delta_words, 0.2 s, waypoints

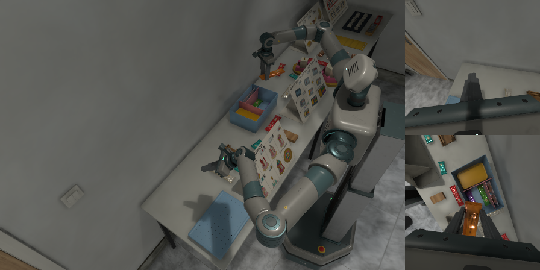R 281 1199 1478, 1 100 0, -35 1 94, 47. L -112 1173 772, -74 64 22, 29 0 96, 0. Base. Camera 1560, -8 76 64, 99 10 0

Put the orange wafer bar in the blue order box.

R left 30 down 79 away 1 ccw 17 tipleft 1 close 10 L right 0 tipaway 0 B500500500
